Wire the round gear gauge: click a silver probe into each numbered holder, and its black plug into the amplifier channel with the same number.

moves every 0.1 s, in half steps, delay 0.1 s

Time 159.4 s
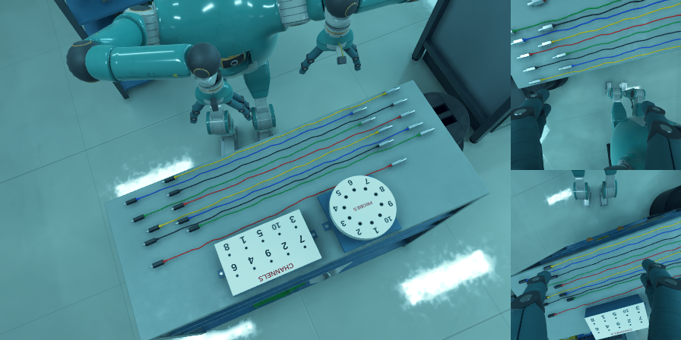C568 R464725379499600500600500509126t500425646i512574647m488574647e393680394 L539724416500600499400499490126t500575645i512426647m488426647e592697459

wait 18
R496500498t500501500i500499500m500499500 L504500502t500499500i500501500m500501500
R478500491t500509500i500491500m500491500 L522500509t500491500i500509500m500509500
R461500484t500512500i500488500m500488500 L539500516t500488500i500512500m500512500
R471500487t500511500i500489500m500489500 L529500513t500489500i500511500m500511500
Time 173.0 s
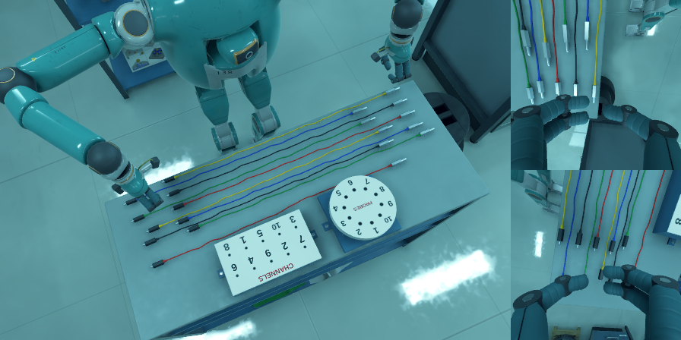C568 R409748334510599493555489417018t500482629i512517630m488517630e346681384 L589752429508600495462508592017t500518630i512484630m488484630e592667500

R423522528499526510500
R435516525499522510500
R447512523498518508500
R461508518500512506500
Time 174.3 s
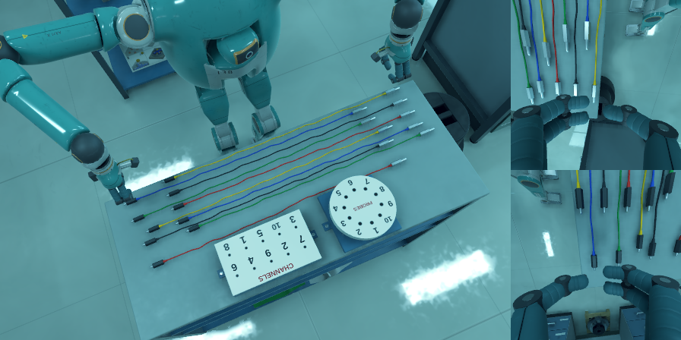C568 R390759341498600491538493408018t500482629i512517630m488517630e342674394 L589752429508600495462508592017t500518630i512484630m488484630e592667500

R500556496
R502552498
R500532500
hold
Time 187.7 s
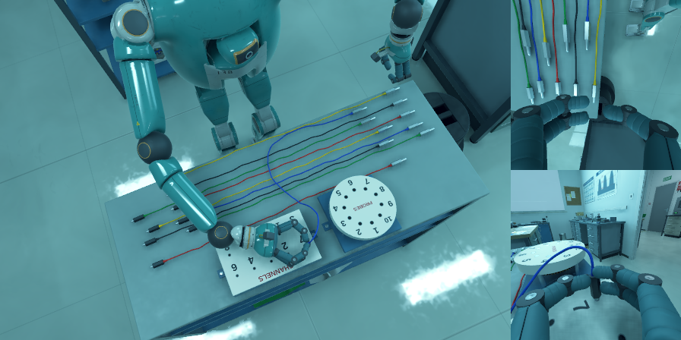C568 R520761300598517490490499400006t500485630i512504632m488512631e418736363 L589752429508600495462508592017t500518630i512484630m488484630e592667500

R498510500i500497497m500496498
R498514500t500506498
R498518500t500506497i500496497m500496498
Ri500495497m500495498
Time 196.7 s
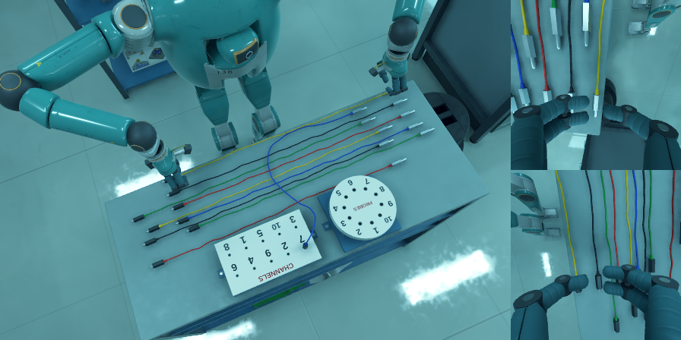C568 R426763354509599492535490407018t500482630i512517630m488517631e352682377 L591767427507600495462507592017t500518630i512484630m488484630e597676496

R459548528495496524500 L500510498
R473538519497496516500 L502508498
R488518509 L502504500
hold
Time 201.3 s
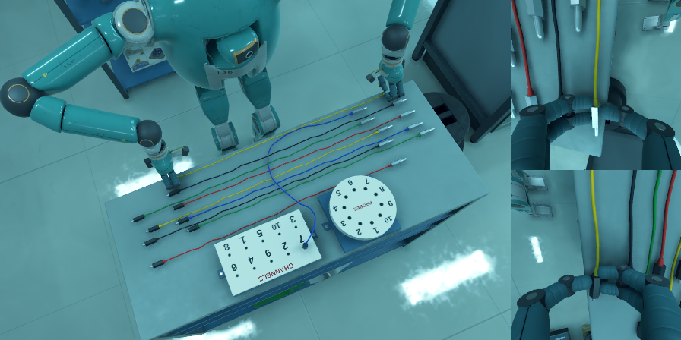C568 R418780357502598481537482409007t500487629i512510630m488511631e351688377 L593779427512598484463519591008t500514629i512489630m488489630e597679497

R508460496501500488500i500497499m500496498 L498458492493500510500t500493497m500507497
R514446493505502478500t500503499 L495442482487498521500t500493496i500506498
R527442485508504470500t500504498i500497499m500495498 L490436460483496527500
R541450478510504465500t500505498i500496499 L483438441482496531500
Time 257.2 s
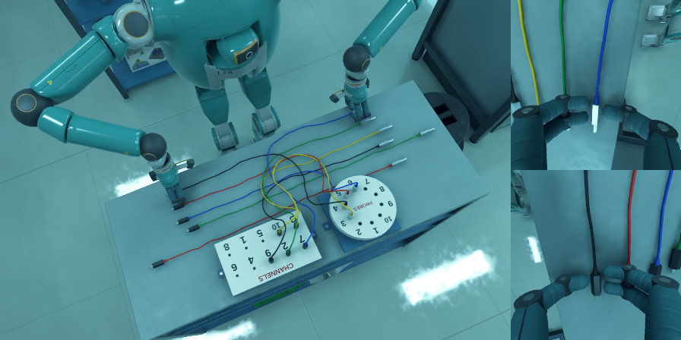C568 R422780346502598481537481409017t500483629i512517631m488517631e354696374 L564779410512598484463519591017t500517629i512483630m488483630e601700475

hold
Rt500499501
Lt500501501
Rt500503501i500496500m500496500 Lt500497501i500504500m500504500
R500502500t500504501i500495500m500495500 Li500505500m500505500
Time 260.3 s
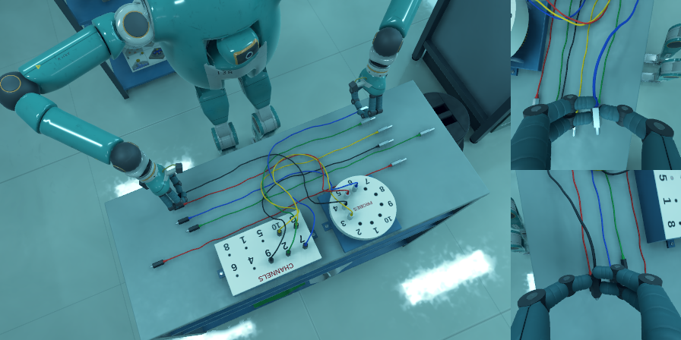C568 R433761334541590487522476405004t500487629i512504631m488512631e349688380 L565756397479591464451523584006t500513629i512492630m488489631e600684487

R542464452508504462500 L505450448480496533500t500492496
R542466452506504462500t500506498i500495497m500495498 L505452448480496533500i500506497m500508496
R542470452506506462500t500506497 L505454448480496533500t500491495
R541472450508506462500i500494497m500494497e517536481 L503458446480494533500i500506497m500509496
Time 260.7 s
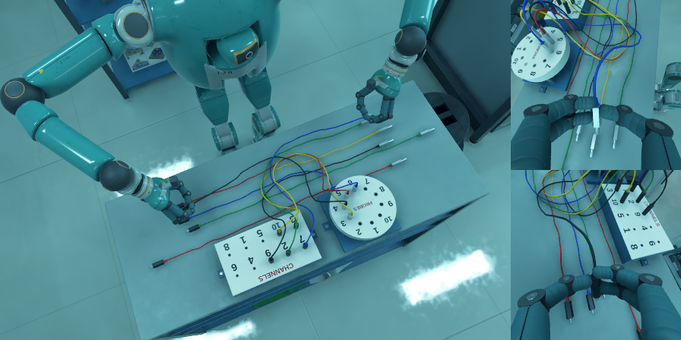C568 R443753324565576490512477404004t500487629i512504631m488512631e351693377 L566745385460577450444522580005t500513629i512492630m488489631e600686487

R545478448508506462500t500507496i500493496 L503468440480494533500t500490494i500507496m500510495
R551484443506506464500m500493496 L505478436480496533500
R557494439506506464500t500508496i500493496 L505490432480496533500e504564462
R561498435506506462500t500509495i500492495m500492496 L502498430480496533500t500489493i500508496m500511494
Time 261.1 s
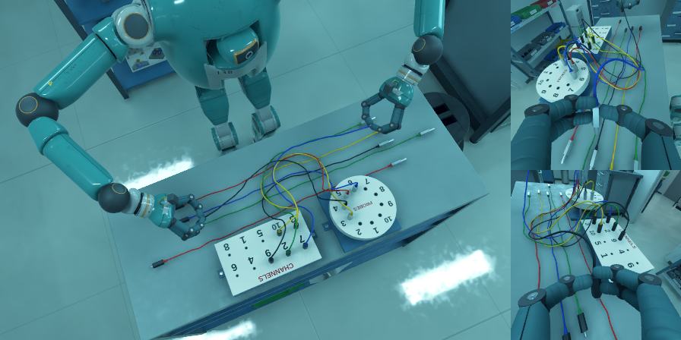C568 R454748312583555491502480402004t500487629i512504631m488512631e358706371 L566738371445556438436519574005t500513629i512493630m488489631e601697480

R561504433508506462500 L502502426480496533500
R561504431506506462500i500491494m500491495 L502504424480496531500
R563508431506506462500t500510494e599586479 L502508424480496531500e471608441
R563510433506506464500t500511494i500490494m500490495e615580482 L500512426482496531500e459614438
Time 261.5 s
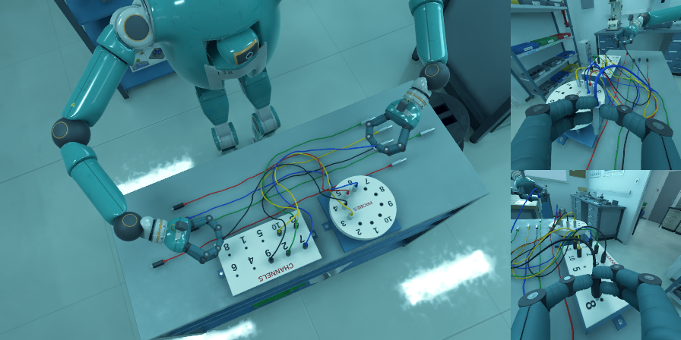C568 R468748297595530490494486401003t500487629i512504631m488512631e376725365 L567737355436531430430513570005t500513629i512493630m488489631e598718468

R563520447506506470500e615560486 L488522430483496527500
R562534463505506478500t500512493m500489494e608542491 L477532439487496521500e453576444
R549538479503504486500t500511494m500490495e588528498 L476534457493498512500e458560458
R532542492502502492500t500509495i500492495m500492495 L481538475496498506500
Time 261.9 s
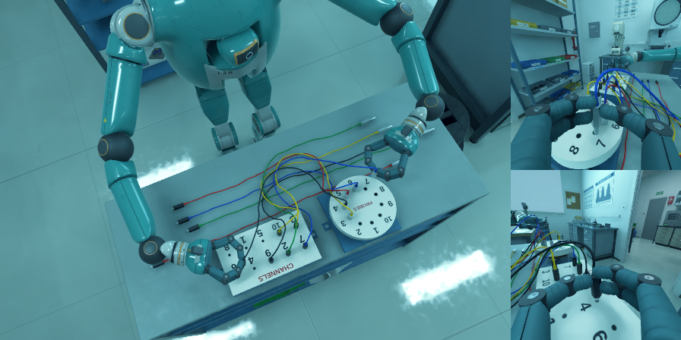C568 R481753287599510487488492401003t500488630i512504631m488512631e399735363 L564742341433511426427508568005t500513630i512493630m488489631e588736456

R516524497 L489524489
R504508500
hold
hold
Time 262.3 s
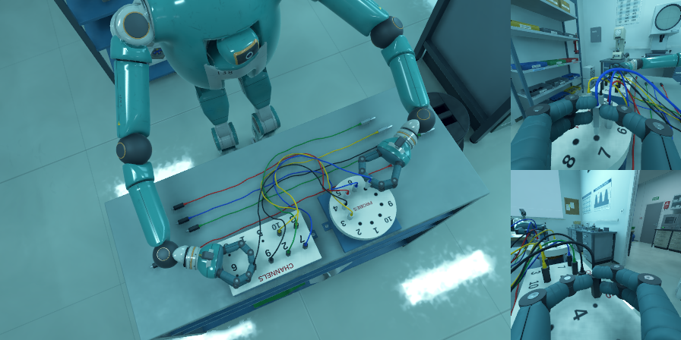C568 R484757286599507487487493401003t500487630i512504632m488512631e403736363 L562746338434509426426507567005t500513630i512493630m488489631e585738455

hold
hold
hold
hold
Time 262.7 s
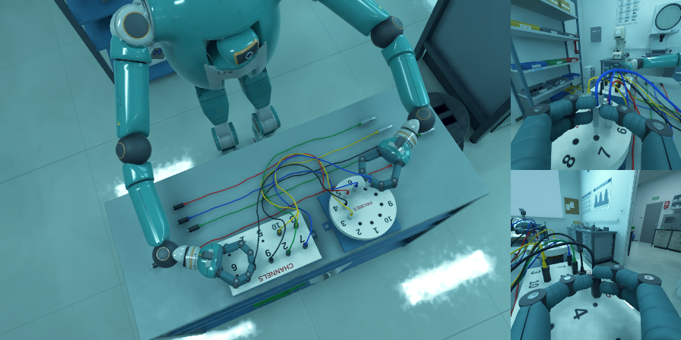C568 R484757286599508487487493401003t500487630i512504632m488512631e403736363 L562746338434509426426507567005t500513629i512493630m488489631e585738455

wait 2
R500508500510500497500 L500506500498500502500
R500514500518500493500 L500512500
R502514500514500493500 L500516500
R502510500 L502512500
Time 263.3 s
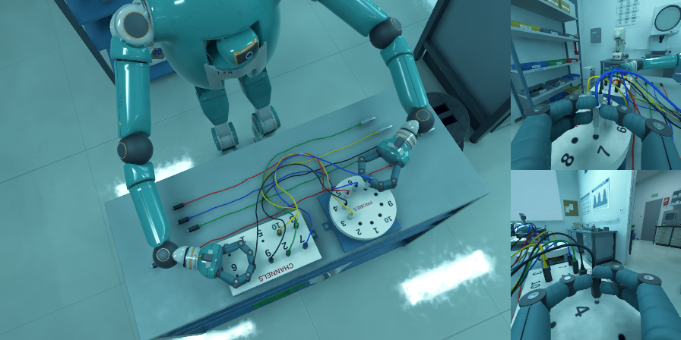C568 R484759286599506487487501401003t500487630i512504632m488512631e406736363 L562748338434508426426507567005t500513629i512493630m488489631e584740455

R500510500 L500512500
R500512500 L500512500
R500514500i500491494m500491495 L500514500
R500516500t500511494i500490494m500490495 L500518502
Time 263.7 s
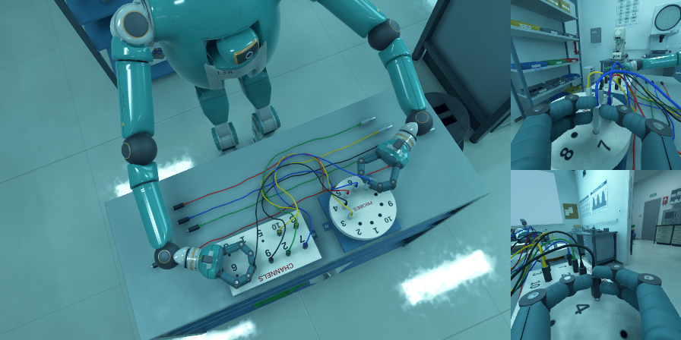C568 R484760286599505487487502401003t500487630i512504632m488512631e408736362 L563750338434508426426507567004t500512629i512493630m488489631e583741454

R500518500t500512493i500489493m500489494 L500522502
R500522500 L500524500
R500524502 L500522500t500488492i500508495m500512493
R500526502 L502526500
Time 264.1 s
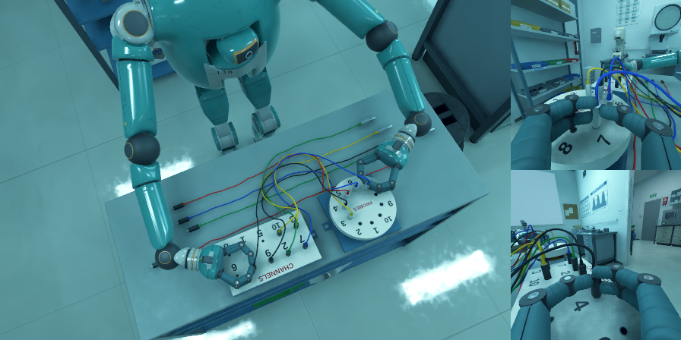C568 R484762286599504487487501401003t500488630i512503631m488511631e411735362 L563752339434507425426508567004t500512629i512493630m488489631e582742454

R500526500 L502532500502500500500
R500528500 L502534500
R500528500 L502528500
hold
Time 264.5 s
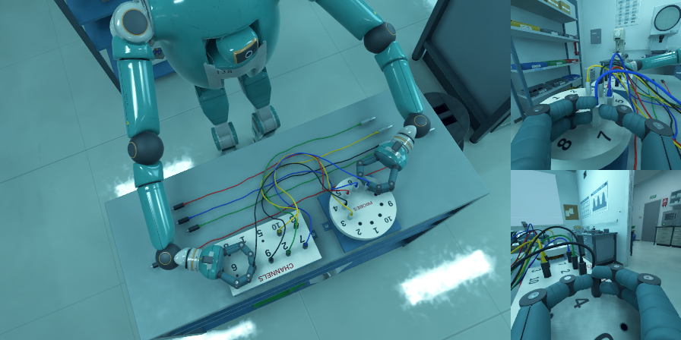C568 R484762286599503487487501401003t500488630i512503631m488512631e414733361 L563754338434506425426508567004t500512629i512493630m488489631e581743453

R500520500 L500518500
R502512500 L500510500
R502506500 L500504500
R502500500 L500500498
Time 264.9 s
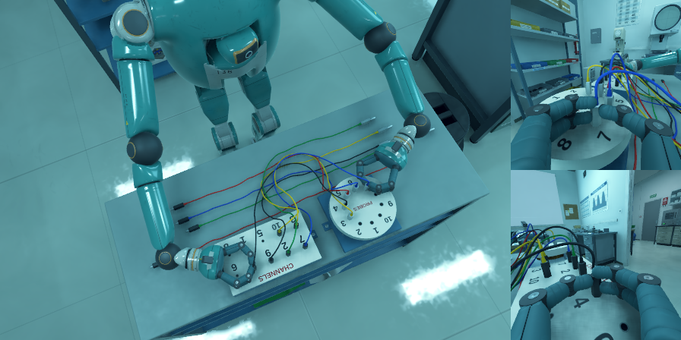C568 R484762286599505487487502401003t500488630i512503631m488512632e410735362 L563754338434507425426507567004t500512629i512493630m488489631e582743454

L500498498
hold
Lt500489494i500507496m500511495
Lt500491495i500505497m500509495
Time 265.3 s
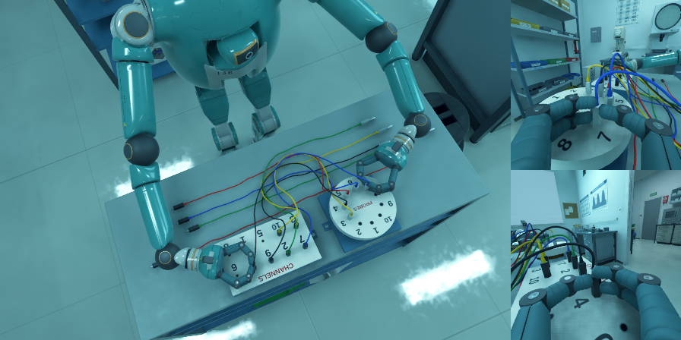C568 R484762286599505487487502401003t500488630i512503631m488511631e409736362 L563754338434508426426507567004t500512630i512493630m488489632e582743454

L500500500
Rt500508494i500495495m500493495 Lt500495496i500502498m500506496
Rt500501498i500505498m500500498 L500502500t500501498i500495499m500499498
Rt500495500i500512499m500505499 Lt500505500i500491500m500495499
Ri500512500m500505500 L500504500t500505500i500491500m500494499
Rt500494500i500510500m500505500 Lt500505501i500494501m500495500
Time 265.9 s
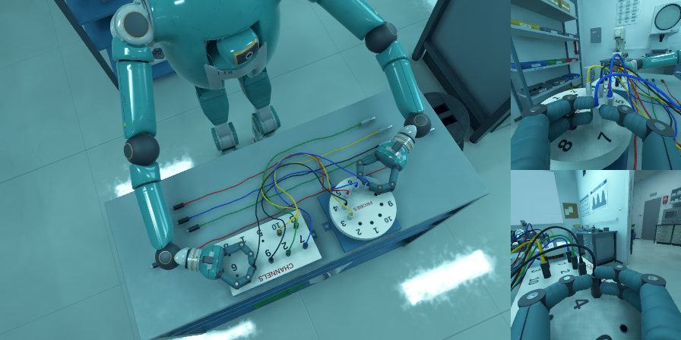C568 R484762286599505487487502401010t500485629i512510630m488514630e409736362 L563753338434507426426507567011t500515629i512487630m488487630e582742454

R498502500t500497500i500505500m500502500 L500504500t500502500
R494488500t500499500i500501500 L502488504
R486472503 L507472510
R468460506 L517462521
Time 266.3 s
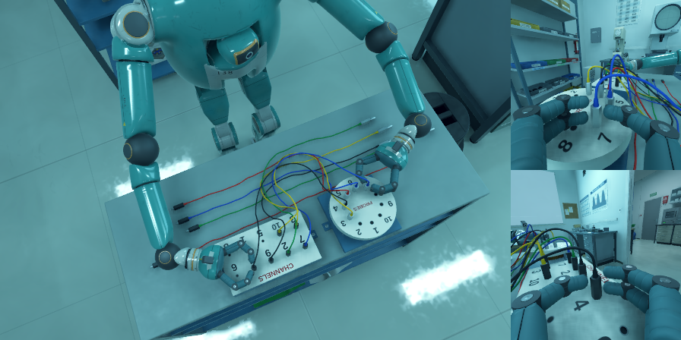C568 R484760286599505487487502401018t500482629i512517630m488517630e405736363 L563751339434507425426507567018t500518629i512483630m488483630e583741455

R454458510500500502500 L526460533502500500500e530472535
R451466519497496514500 L524464541508502492500
R455476528495494526500e414470506 L516474545513504481500m500501500
R460486534494492532500e418458504 L506484544517506475500
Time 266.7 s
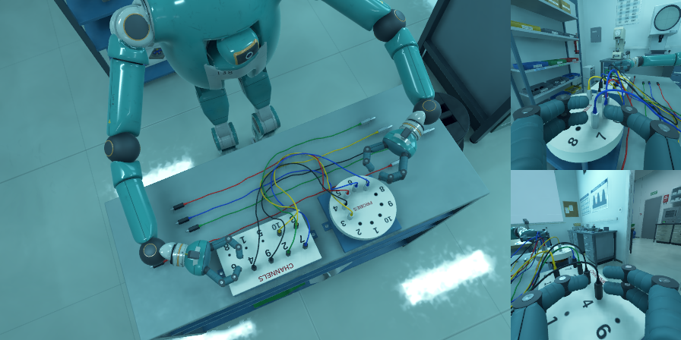C568 R474752289599513489489499401018t500482629i512517630m488517630e388734365 L568743346434513426427508568018t500518629i512483630m488483630e591733463

R462494540494492534500 L502492544521506471500
R462498540494492536500 L502496542523506471500
R464490538494490536500 L502492542521506471500
R464492538494490536500 L500494544521506471500
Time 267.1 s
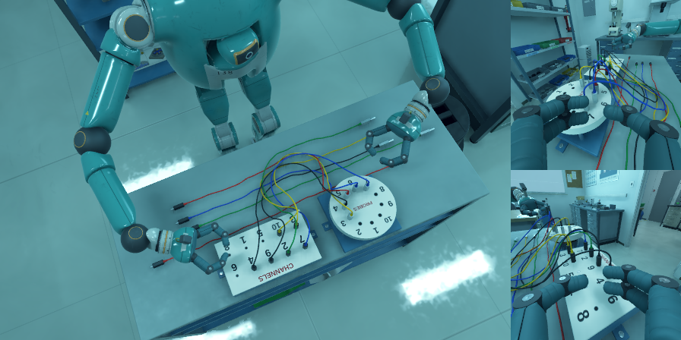C568 R466750297592538493495492400018t500482629i512517630m488517630e373723366 L568742356436538433432513572018t500518629i512483630m488484630e598718470

R466494538494492534500 L500494542521506471500
R464496538494492534500 L500498540521506471500
R464500538496490536500 L500502540521506471500
R466504538496490536500 L500506542523506473500
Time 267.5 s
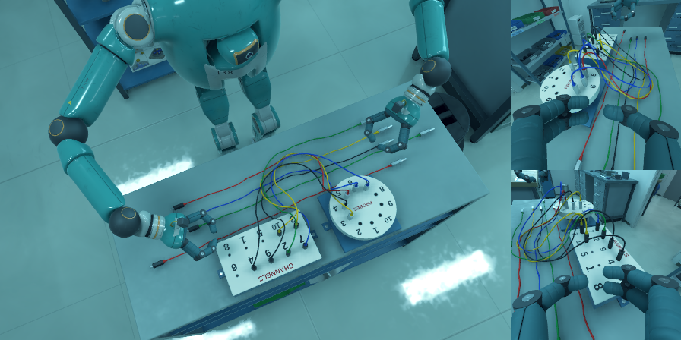C568 R457750306579561496504487401018t500482629i512517630m488517630e365711367 L568741365445561443438516577018t500518629i512483630m488484630e601704474

R466508538494492536500 L500512544523506473500
R464512540494492536500 L498518544521506471500
R464516540494492536500 L498524544521506471500
R464520540494492536500e490462505 L498528544521506471500
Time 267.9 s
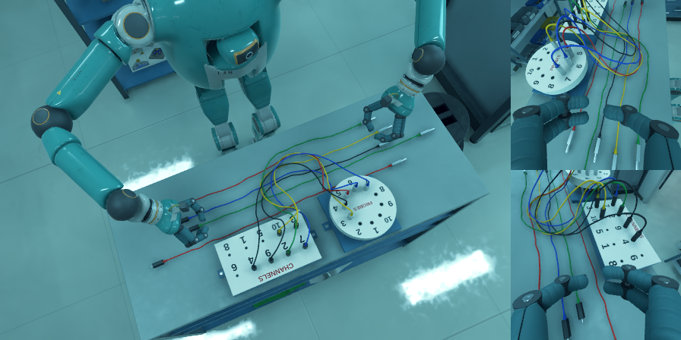C568 R449752314560580497514486402018t500482629i512517630m488517630e360702368 L568745375458579456445516582018t500518629i512483630m488484630e601697475

R466520538494490536500 L498532542521506471500
R464520538494490536500 L498532542521506471500
R464524540494492536500 L498534544523506471500
R466520540494492536500 L498532544521504471500
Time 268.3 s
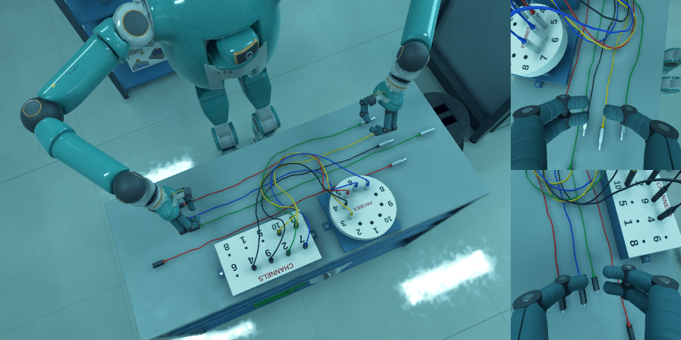C568 R440757323537593496524486404018t500482629i512517630m488517630e359696369 L568752385476593471451514586018t500518629i512483630m488484630e601694474

R466524540496492536500 L498532540521504471500
R466528538494492536500 L498538540521506471500e499504476
R470536536494492534500 L498544536521506473500
R474548531496492530500 L498550534519504477500
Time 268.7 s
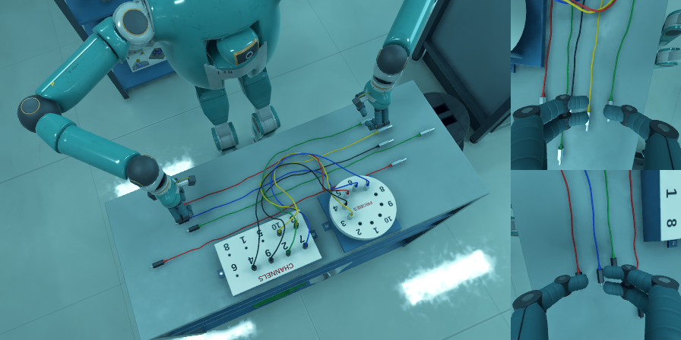C568 R432762331511599492533489406018t500482629i512517630m488517630e360696368 L569761394496599486457511590018t500518629i512483630m488484630e601696469

R479550525497494524500 L497550526515504481500
R489534515499498514500 L497534516507502488500
R496512504
hold
